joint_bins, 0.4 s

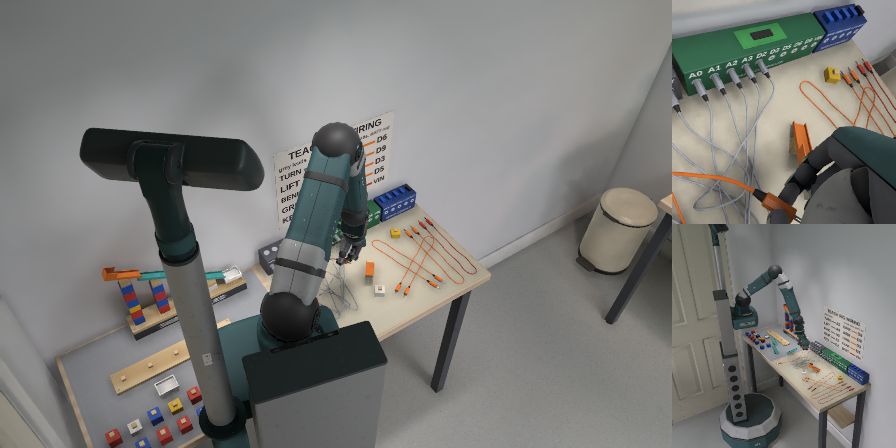R joints 39 45 115 10 19, 412 -250 152, -21 43 -88, 49 -73 -47, 1, tips 19 34 106, 19 55 107, 6 45 63. Torso joints 796. Base. Camera -613 160 1449, 66 -24 -71, -34 -94 1

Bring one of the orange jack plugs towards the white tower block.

146 162 158 12 103 0 128 128 128 128 128 128 128 128 128 128 128 128 128
